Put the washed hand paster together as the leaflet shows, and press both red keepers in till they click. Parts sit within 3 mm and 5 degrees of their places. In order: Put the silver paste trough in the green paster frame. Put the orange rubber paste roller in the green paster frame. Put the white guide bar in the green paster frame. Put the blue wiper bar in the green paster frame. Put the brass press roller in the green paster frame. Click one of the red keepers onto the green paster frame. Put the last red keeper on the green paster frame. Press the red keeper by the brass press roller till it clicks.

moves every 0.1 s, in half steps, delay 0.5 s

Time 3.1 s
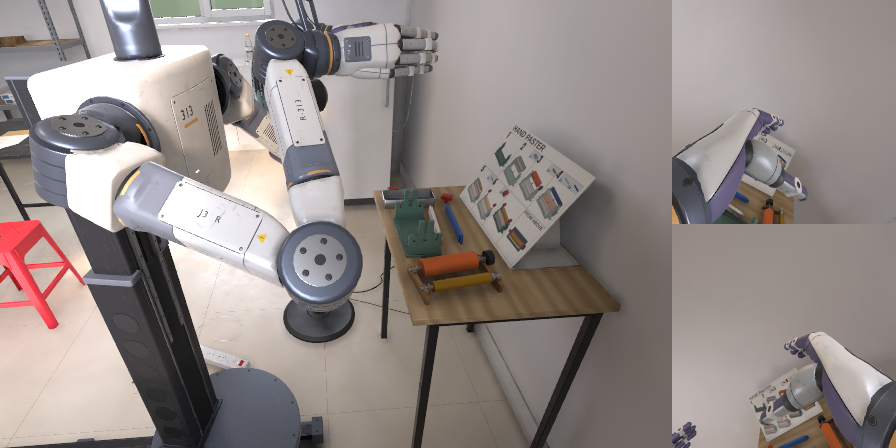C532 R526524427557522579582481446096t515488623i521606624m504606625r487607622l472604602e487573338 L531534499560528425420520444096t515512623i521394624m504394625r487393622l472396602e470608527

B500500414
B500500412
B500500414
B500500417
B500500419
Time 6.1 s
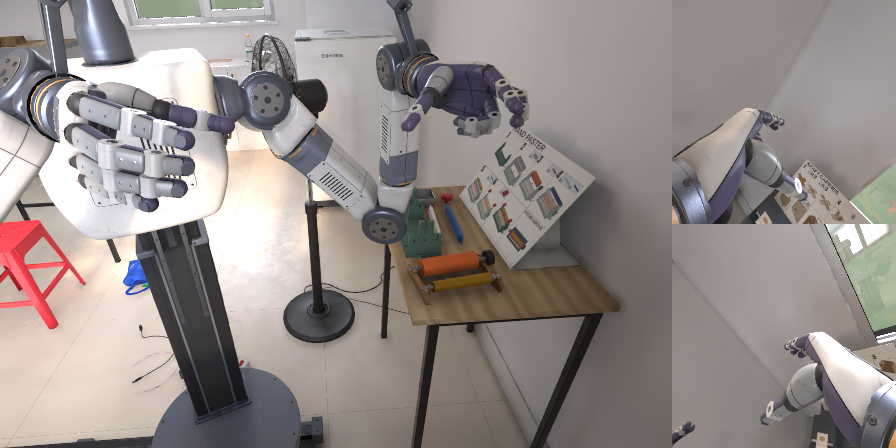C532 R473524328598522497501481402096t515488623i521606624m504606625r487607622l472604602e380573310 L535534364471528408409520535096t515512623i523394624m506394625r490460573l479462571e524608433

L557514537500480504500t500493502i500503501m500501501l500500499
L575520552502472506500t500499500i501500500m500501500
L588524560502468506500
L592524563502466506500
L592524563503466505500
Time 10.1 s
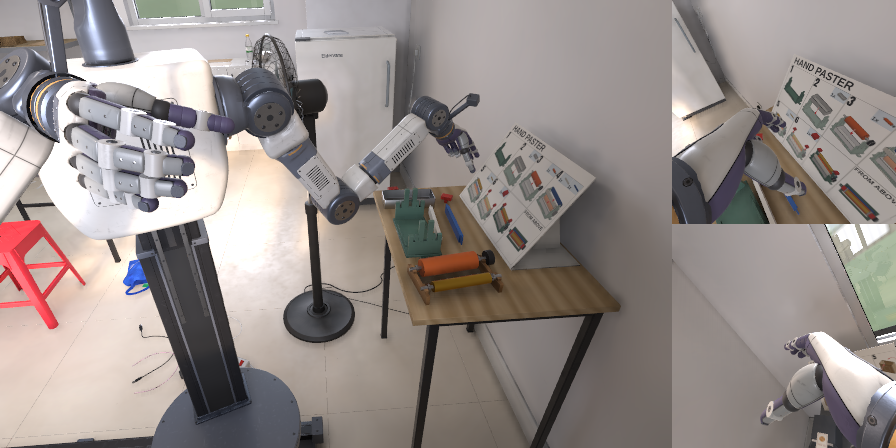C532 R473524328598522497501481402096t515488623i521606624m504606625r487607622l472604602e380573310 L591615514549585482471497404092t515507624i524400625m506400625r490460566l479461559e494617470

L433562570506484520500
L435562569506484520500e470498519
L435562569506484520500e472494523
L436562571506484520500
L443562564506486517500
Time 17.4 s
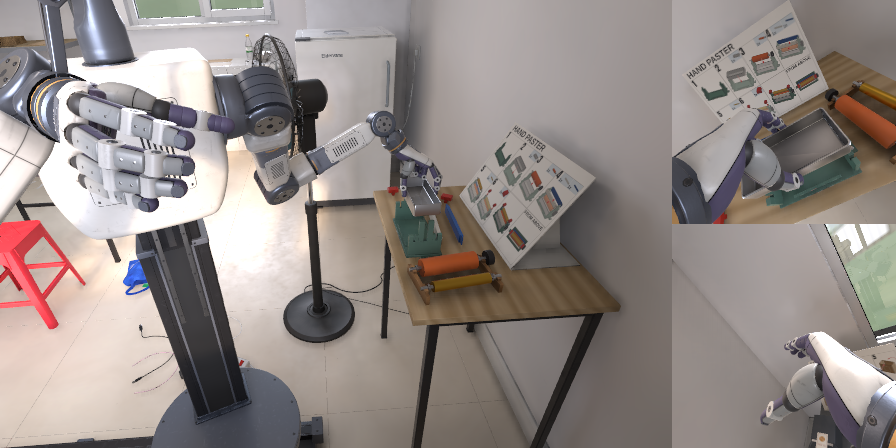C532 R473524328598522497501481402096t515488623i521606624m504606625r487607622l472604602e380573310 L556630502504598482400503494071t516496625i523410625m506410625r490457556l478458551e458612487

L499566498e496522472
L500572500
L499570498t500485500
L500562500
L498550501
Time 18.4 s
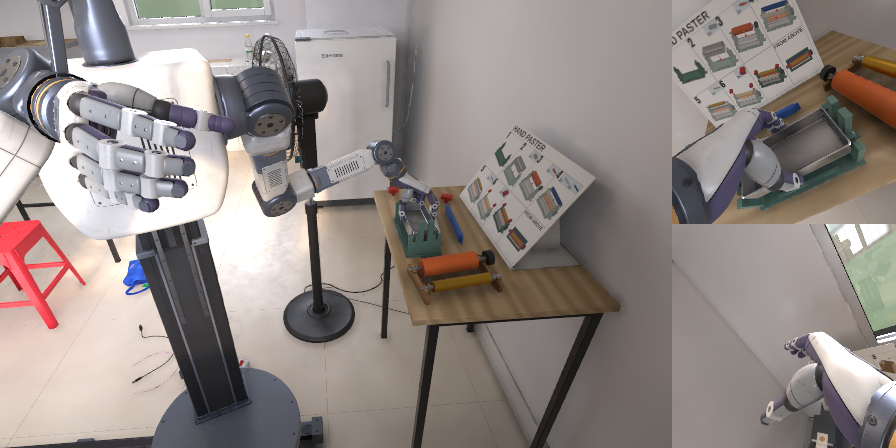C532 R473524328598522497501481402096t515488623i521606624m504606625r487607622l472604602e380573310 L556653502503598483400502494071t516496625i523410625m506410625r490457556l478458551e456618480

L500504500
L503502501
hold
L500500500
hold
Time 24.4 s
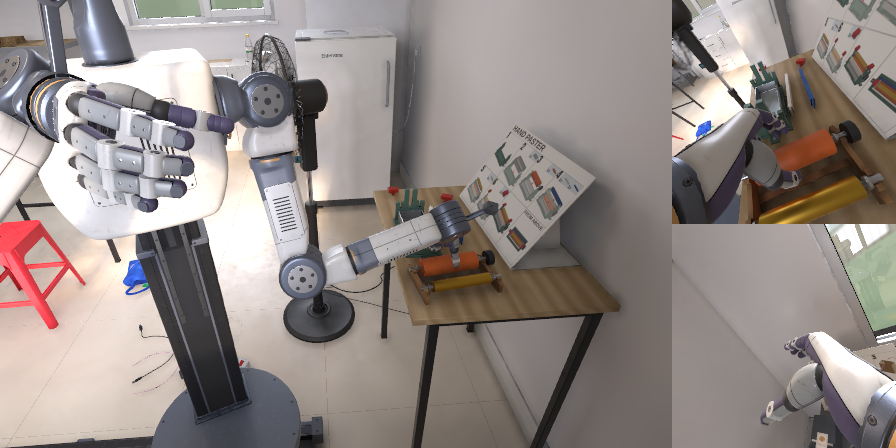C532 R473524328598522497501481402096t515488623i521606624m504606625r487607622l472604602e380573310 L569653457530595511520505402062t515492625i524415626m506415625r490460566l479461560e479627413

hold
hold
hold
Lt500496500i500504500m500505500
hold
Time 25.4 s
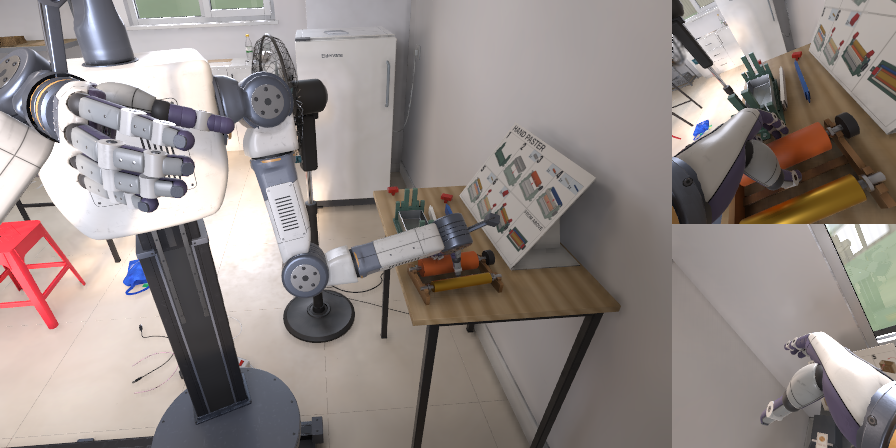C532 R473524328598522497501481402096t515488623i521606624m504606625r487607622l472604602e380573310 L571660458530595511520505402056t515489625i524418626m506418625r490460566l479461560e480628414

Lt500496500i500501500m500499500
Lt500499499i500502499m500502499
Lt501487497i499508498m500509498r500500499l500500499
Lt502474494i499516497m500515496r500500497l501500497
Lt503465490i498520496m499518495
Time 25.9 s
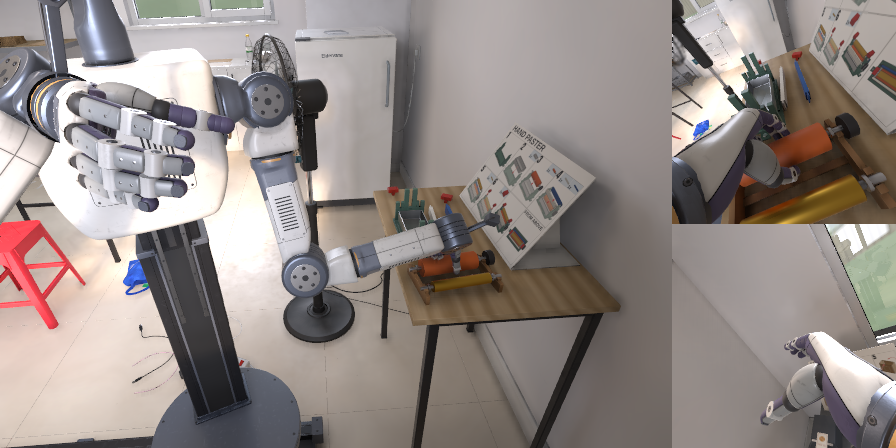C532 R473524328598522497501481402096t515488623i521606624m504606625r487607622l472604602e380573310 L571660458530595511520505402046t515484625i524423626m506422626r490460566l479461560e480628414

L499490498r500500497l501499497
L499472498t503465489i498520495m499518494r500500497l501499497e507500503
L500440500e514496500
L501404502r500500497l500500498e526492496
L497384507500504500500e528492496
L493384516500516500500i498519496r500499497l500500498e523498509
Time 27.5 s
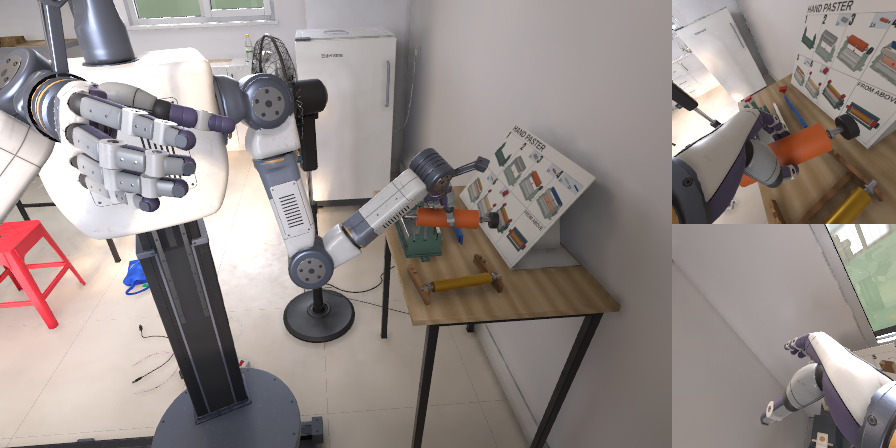C532 R473524328598522497501481402096t515488623i521606624m504606625r487607622l472604602e380573310 L568628467531595500483505402042t515482624i523425626m506425625r490458556l478459552e481629425

L486492537499540498500e472500565
L487492536499540498500
L488494538500540500500
L488494538500542500500
L488494538500540500500
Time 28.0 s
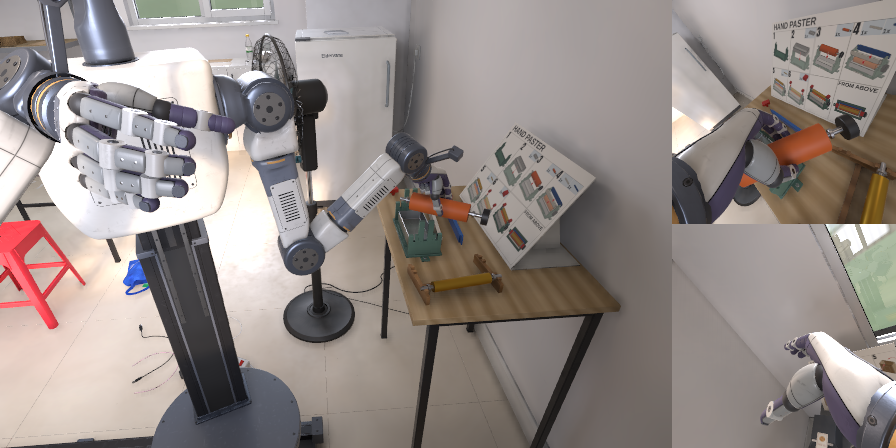C532 R473524328598522497501481402096t515488623i521606624m504606625r487607622l472604602e380573310 L565626476529595489450505414042t515482624i523425626m506425625r490457556l478458551e475631440

L487496536500540500500
L487496536500542500500
L487496536499542498500
L488494538499542498500
L488496538500540500500
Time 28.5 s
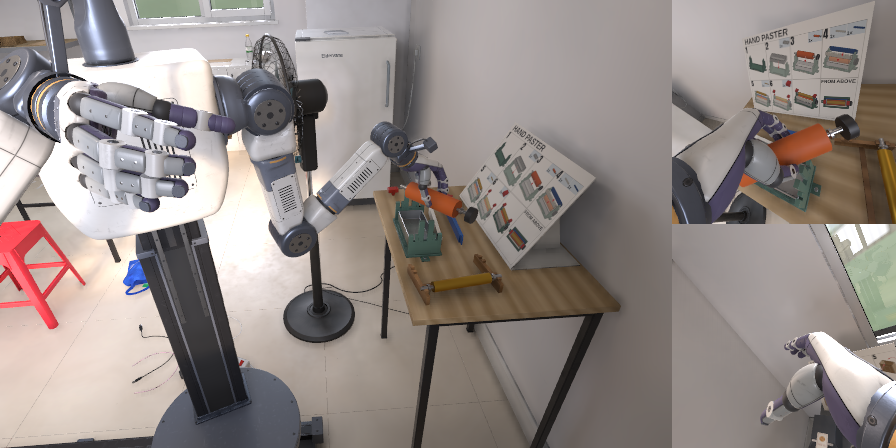C532 R473524328598522497501481402096t515488623i521606624m504606625r487607622l472604602e380573310 L562625484523595479424505435042t515482624i523425626m506425625r490457556l478458551e469629455

L489498535500540500500
L489504535500540500500
L490520532500538500500
L491540527500530500500
L493550516499518498500
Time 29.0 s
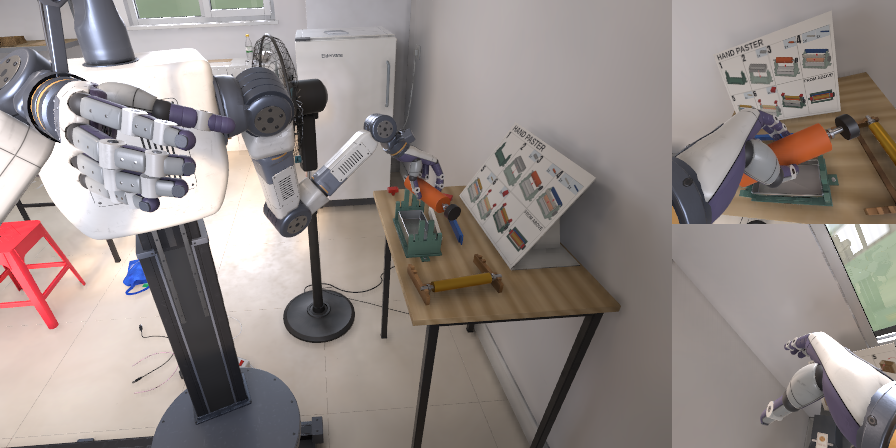C532 R473524328598522497501481402096t515488623i521606624m504606625r487607622l472604602e380573310 L559624493515595473406505466042t515482624i523425626m506425625r490457556l478458551e465623470

L497544507499508498500
L498526501
L499510498
hold
hold
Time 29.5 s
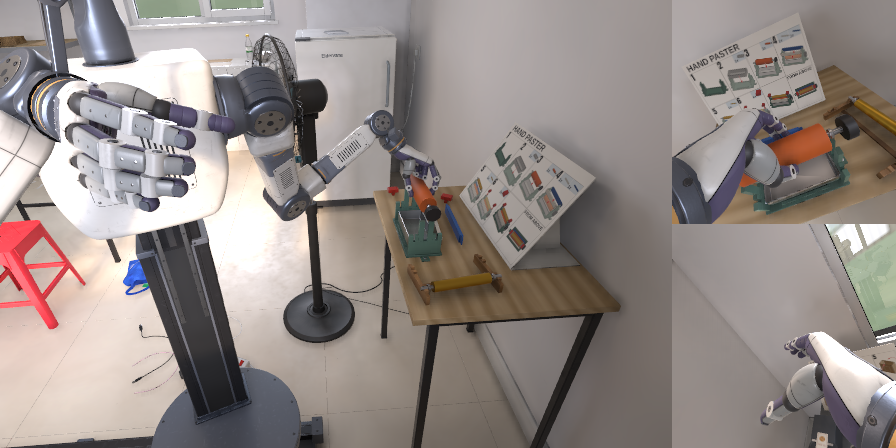C532 R473524328598522497501481402096t515488623i521606624m504606625r487607622l472604602e380573310 L557632500507595469400505493042t515482624i523425626m506425625r490457556l478458551e464619478

hold
hold
hold
L499494498
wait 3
L498502501498500501500
L497506502496500500500
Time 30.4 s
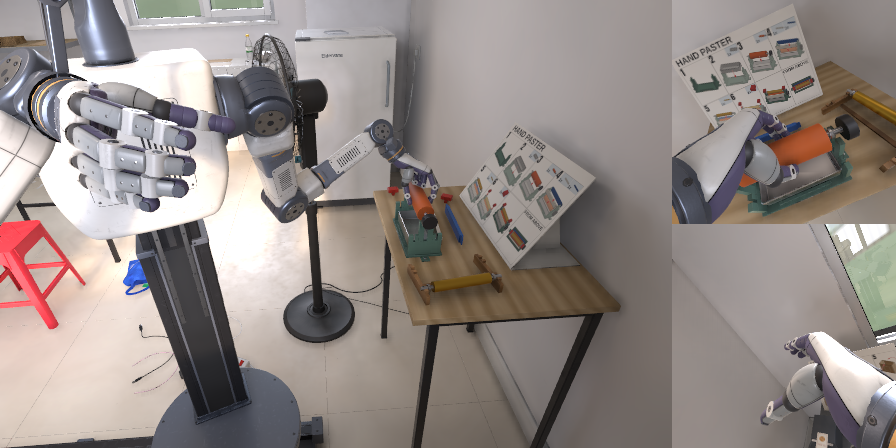C532 R473524328598522497501481402096t515488623i521606624m504606625r487607622l472604602e380573310 L557635500507595469400505493042t515482624i523425626m506425625r490457556l478458551e463620477

L497512502
L498520501497500499500
L500534500
L500546500e500510481
L498552501e501510478
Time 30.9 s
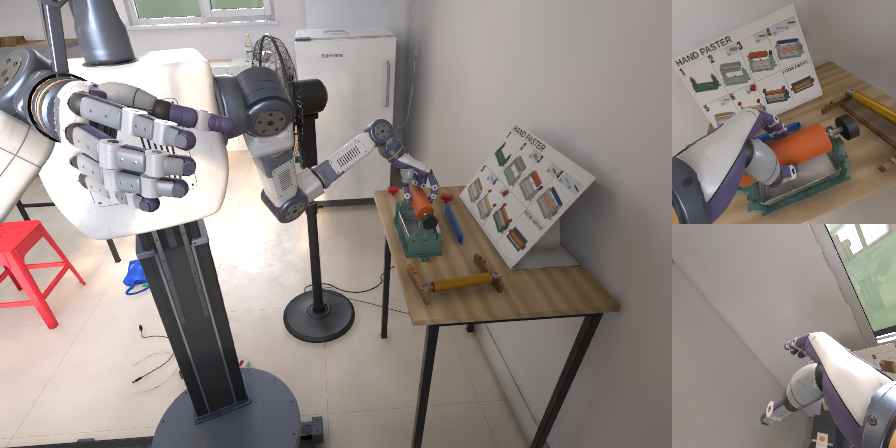C532 R473524328598522497501481402096t515488623i521606624m504606625r487607622l472604602e380573310 L556636500507594468400505493042t515482624i523425626m506425625r490457556l478458551e463620477

L500548500
L500540500
L497530499
L497520499
L498512501
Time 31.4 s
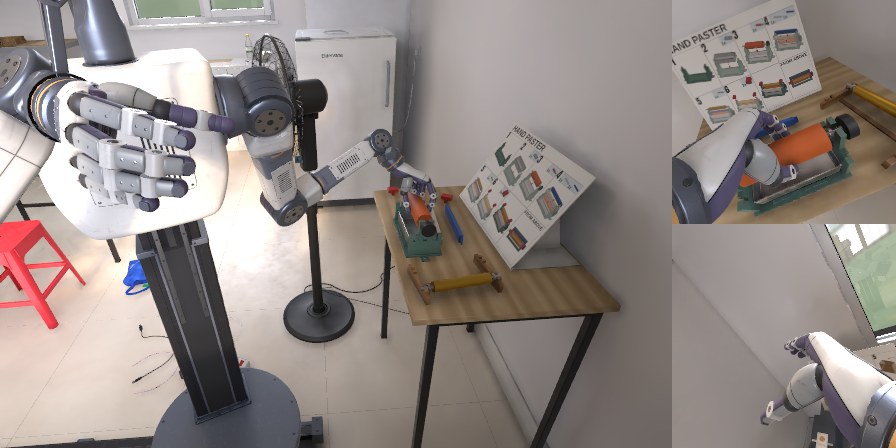C532 R473524328598522497501481402096t515488623i521606624m504606625r487607622l472604602e380572310 L556645500507594467400505493042t515482624i523425626m506425625r490457556l478458551e463622474

L500504500
L500500500
hold
hold
hold
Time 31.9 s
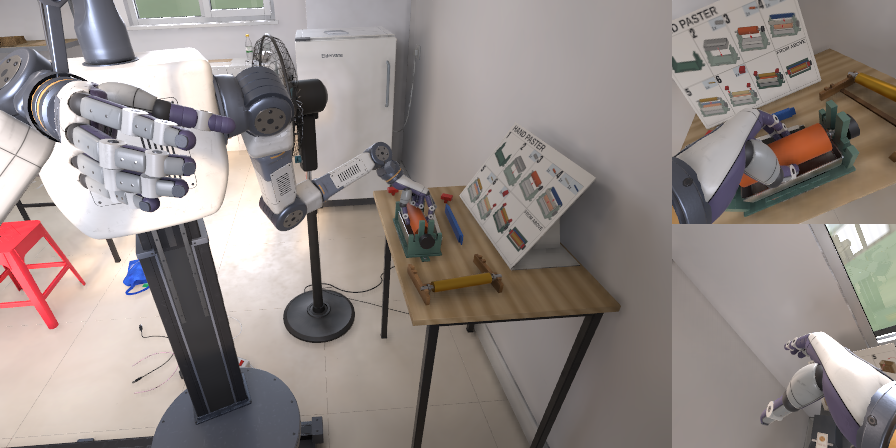C532 R473524328598522497501481402096t515488623i521606624m504606625r487607622l472604602e380573310 L556653500507594467400505493042t515482624i523425626m506425625r490457556l478458551e463623472

L500500500t503473493i499515497m500513497
Lt501490498i499505499m500505499
Lt500501500i500499500m500499500
Lt500503500i500497500m500497500
Lt500504500i500495500m500495500
Lt500508500i500492500m500491500r500502504l500502504
Lt500506500i500496500m500496500r500501504l500501503
Lt500502500r500502507l501502506
L498498501r500501504l501500503
L498484501r500500503l500500503
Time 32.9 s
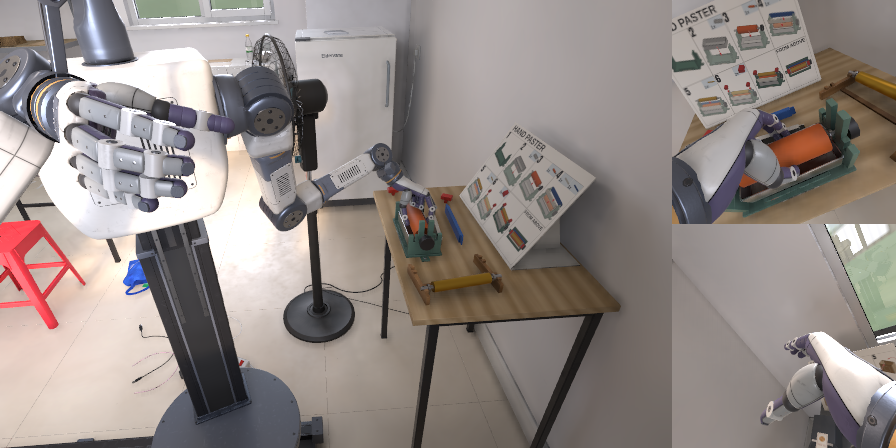C532 R473524328598522497501481402096t515488623i521606624m504606625r487607622l472604602e380573310 L556653500507594467400505493047t515485625i523423626m506422625r490457556l478458551e463623471

L500466500503502501500t500494500i500506500m500506500r500500504l500501503
L513444501511504502500t500488500i500512500m500512500
L524436504520504506500t500488500i500512500m500512500r500501502
L535444504529506508500t500489500i500512500m500512500
L540462503532506510500t500491500i500506500m500506500
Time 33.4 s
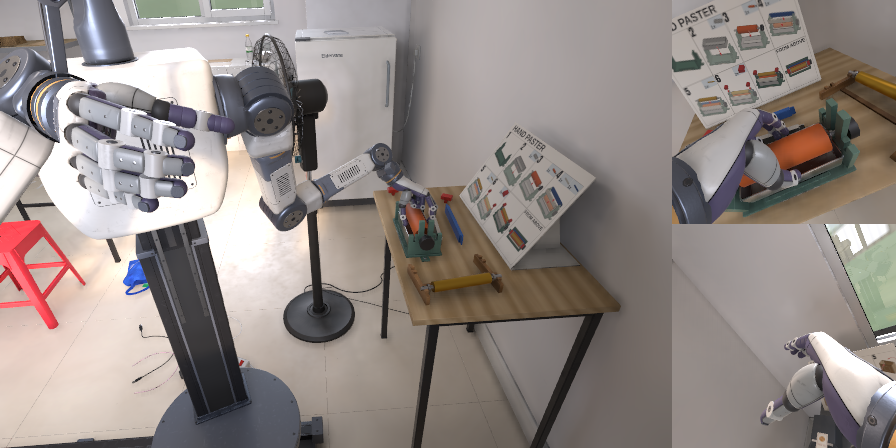C532 R473524328598522497501481402096t515488623i521606624m504606625r487607622l472604602e380573310 L556653500507594467400505493058t515490624i523417626m506417626r490459563l478460557e463622472

L544476506535508511500t500496500i500504500m500504500
L540484508537508510500t500500499i500502499e538484523
L540488508537508510500t501495499i500504499m500505499r500500499l501499499
L540490508537508510500t500498500i500501500m501501500r500499500l501499500
L540498510535506511500i500499501r500500501
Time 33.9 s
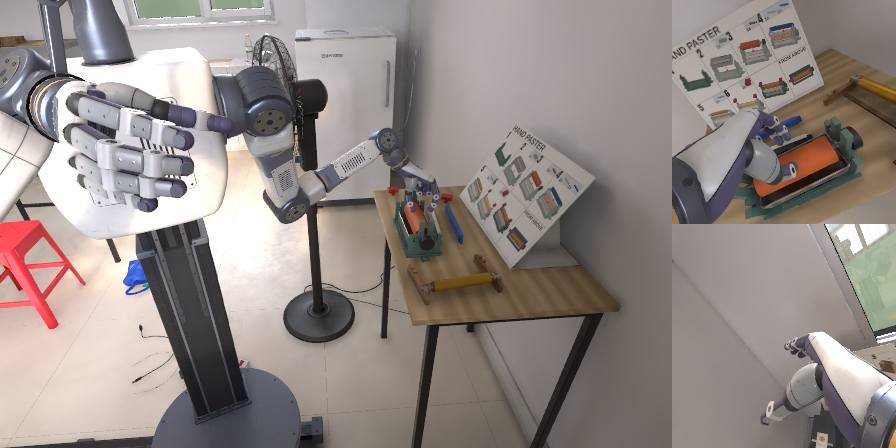C532 R473524328598522497501481402096t515488623i521606624m504606625r487607622l472604602e380573310 L561641501502598481400502497028t515476625i524433626m506432626r490460566l478461559e467619479

L536512513535506511500m500498500r500500501
L529536520531506509500i500499500
L519558526523506507500
L504572528514504503500
L494574525
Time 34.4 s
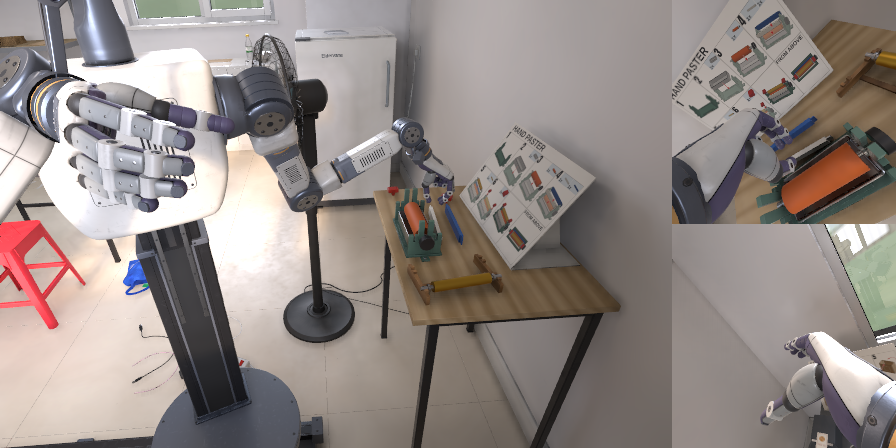C532 R473524328598522497501481402096t515488623i521606624m504606625r487607622l472604602e380573310 L571637505493599512400493503019t515470624i524436625m506436625r490460566l479461559e476614484

L491558520
L494538513
hold
L498508501
hold
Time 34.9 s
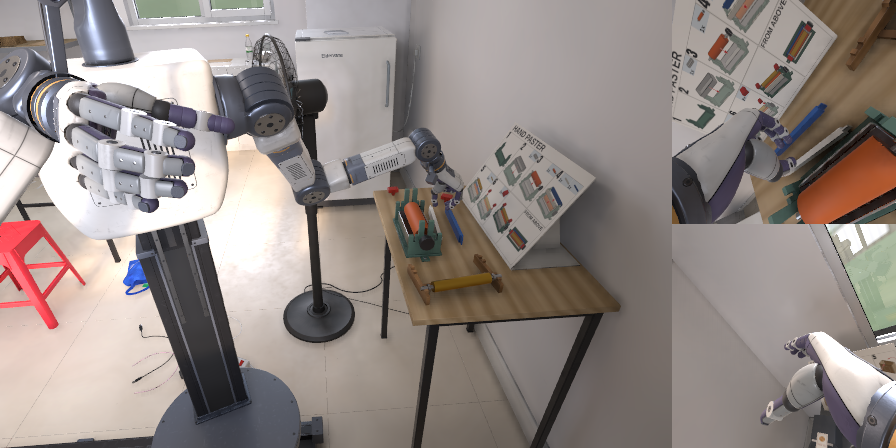C532 R473524328598522497501481402096t515488623i521606624m504606625r487607622l472604602e380573310 L575649511488594532401486505021t515471624i524435625m506435625r490460566l479461559e478613485

hold
hold
L499510503
L497520507500498500500
L496528509
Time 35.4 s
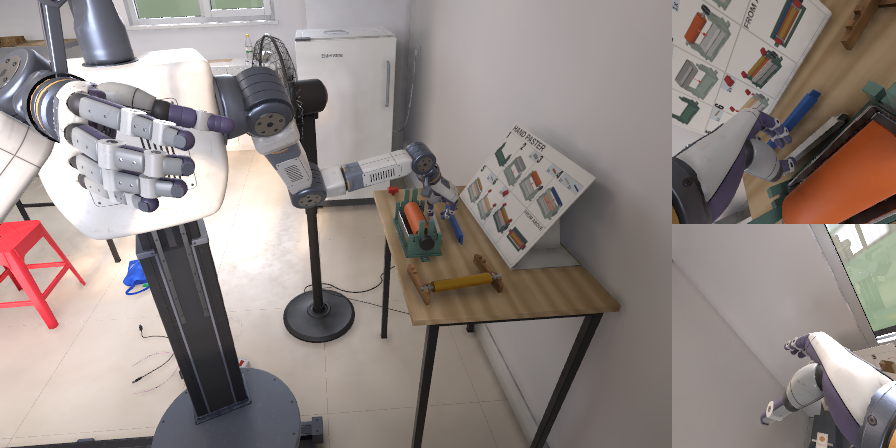C532 R473524328598522497501481402096t515488623i521606624m504606625r487607622l472604602e380573310 L574655513488594532401486505021t515471624i524435625m506435625r490460566l479461559e477614484

L496526509
L497522507
L498514504
L499508503
hold
hold
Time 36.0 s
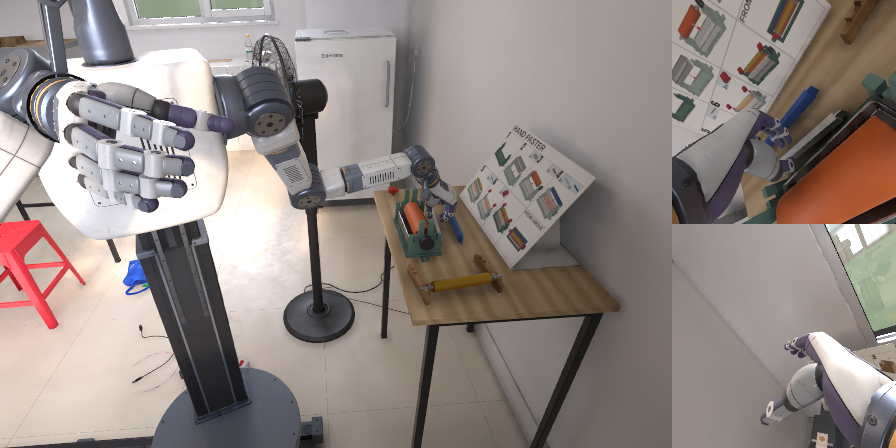C532 R473524328598522497501481402096t515488623i521606624m504606625r487607622l472604602e380573310 L574659514488594532401486504021t515471624i524435625m506435625r490460566l479461559e477615483

Lt500495500i500505500m500505500
hold
Lt500495500i500506500m500505500
Lt500496500i500506500m500505500
Lt500498500i500506500m500505500
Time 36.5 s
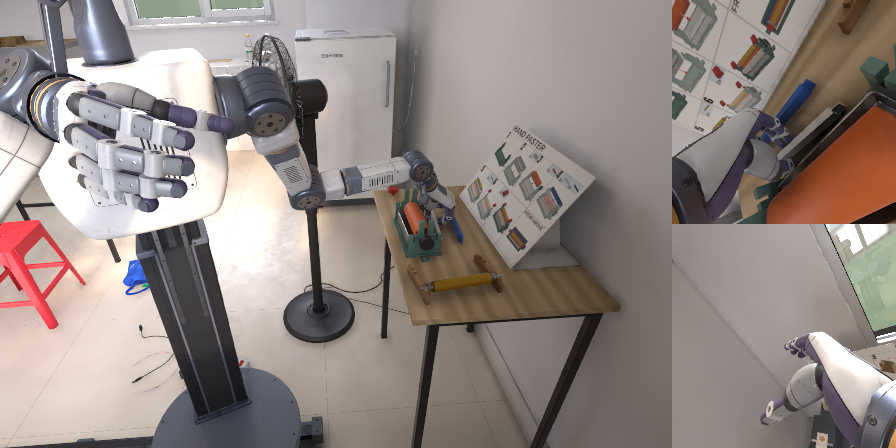C532 R473524328598522497501481402096t515488623i521606624m504606625r487607622l472604602e380573310 L573662515488594532401486504021t515471624i524435625m506435625r490460566l479461559e476615483

Lt500500499i500500499m500505500
Lt501492497i499504498m500502498r500500499
Lt502484495i499507497m500504497r500500497l500500497
L500498500t502478493i498510497m500507496
L502484499t502481494r500500497
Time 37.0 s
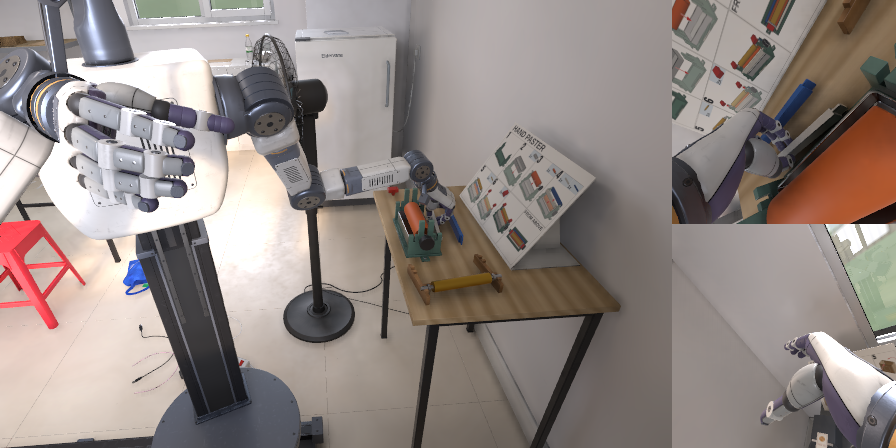C532 R473524328598522497501481402096t515488623i521606624m504606625r487607622l472604602e380573310 L573662515488594532401486504010t515467625i524442626m506442626r490460566l479461559e476615483

L502464499m499508496r500500497l501499498
L500432500r500500497l501499498
L497410499m499509496r500500497l501499498
L491396496499498498500r500500497l500500498
L479398489e492488517
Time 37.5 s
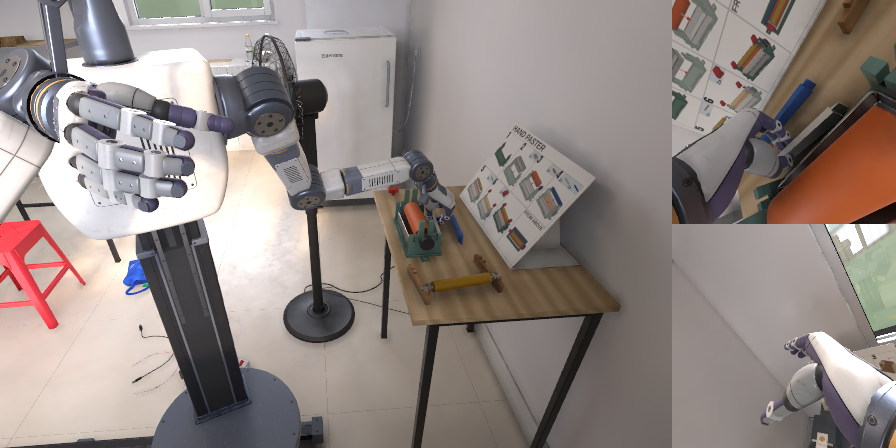C532 R473524328598522497501481402096t515488623i521606624m504606625r487607622l472604602e380573310 L573661515488594532401486504007t515464624i524442626m507442625r490460563l479460557e476615483

L457406480500494496500r500499497l500500498
L437422471500492493500
L418442464499490491500
L412462461499490491500r500499499l500499499
L416496461499490491500
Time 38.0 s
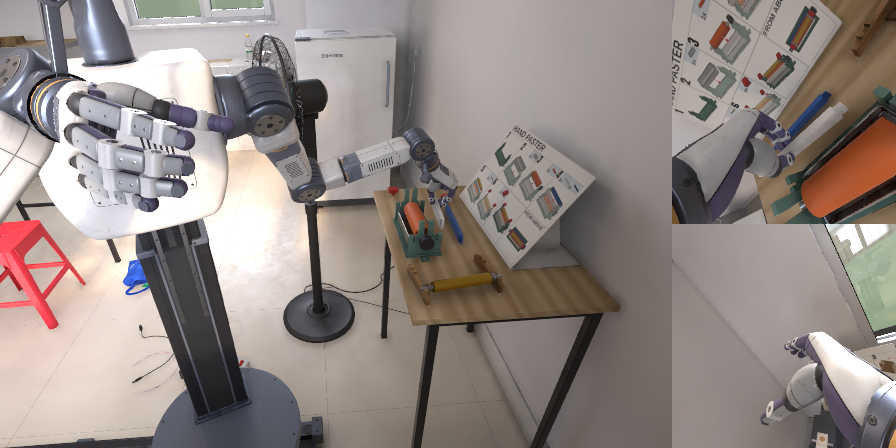C532 R473524328598522497501481402096t515488623i521606624m504606625r487607622l472604602e380573310 L572641514489594531401487503007t515464624i524442626m506442625r490460559l479460553e476611488

L432528467500492493500
L458556479r499499499
L483566492499498498500
L497558499498498501500
L500540500
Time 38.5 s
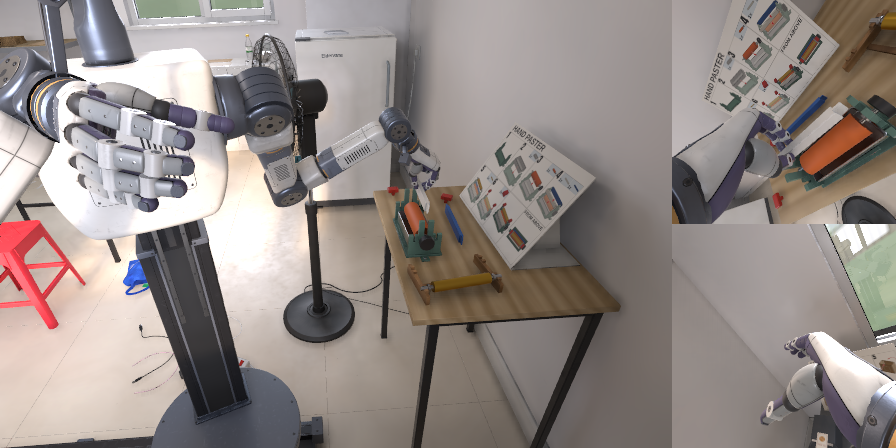C532 R473524328598522497501481402096t515488623i521606624m504606625r487607622l472604602e380573310 L556628507493595531400494497007t515464624i524442626m506442625r490459557l478459552e464614486

L500518500
hold
L500500500
L500500500
hold
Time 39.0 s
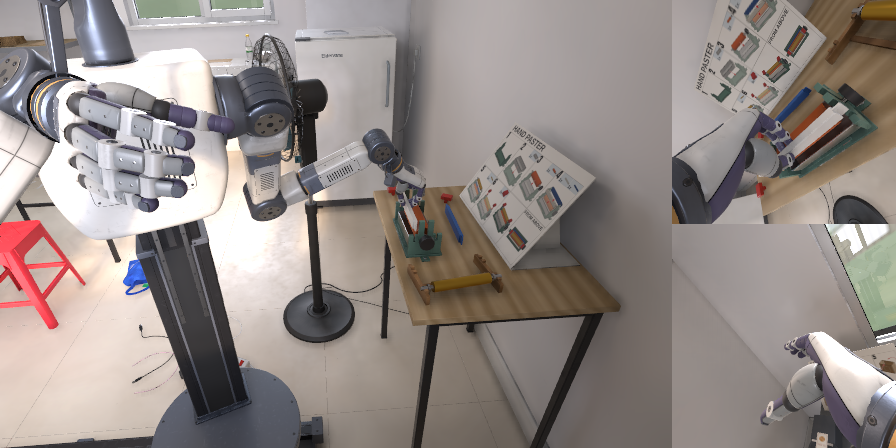C532 R473524328598522497501481402096t515488623i521606624m504606625r487607622l472604602e380573310 L548640503494595530400496493007t515464624i524442626m506442625r490458556l478458551e451619477

hold
L500504500499502498500
L499508503497502499500
L499512503
L501512502
L503512498
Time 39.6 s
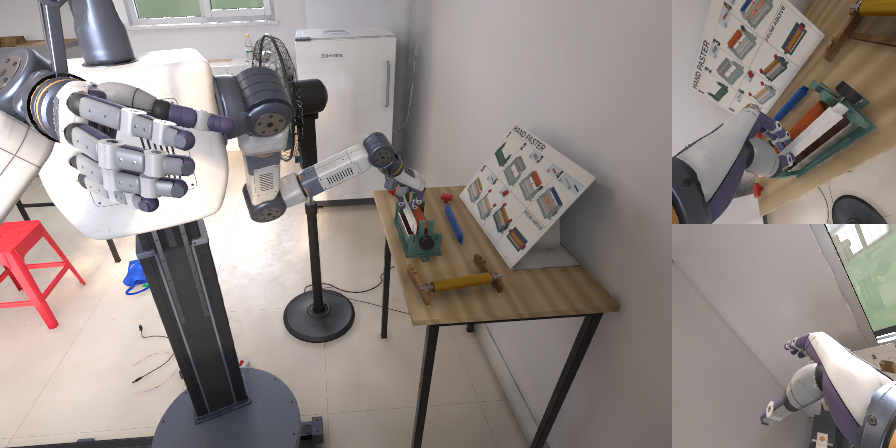C532 R473524328598522497501481402096t515488623i521606624m504606625r487607622l472604602e380573310 L548642503494595530400496493007t515464624i524442626m506442625r490458556l478458551e450619476

L504510500
L502508499
L500508500
hold
L498504501
